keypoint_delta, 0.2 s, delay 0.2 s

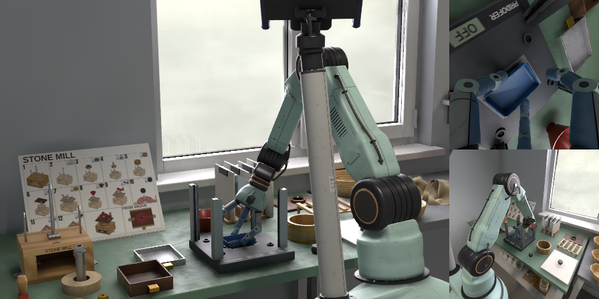R 17 604 1727, -46 87 -18, -73 -25 64, 67, tips 0 -39 146, 42 24 146, -32 20 147. Base. Camera 665, 0 20 98, 100 2 0

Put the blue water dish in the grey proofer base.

R500500500496499503503502497t500501500i500500500m499499500 B500500500
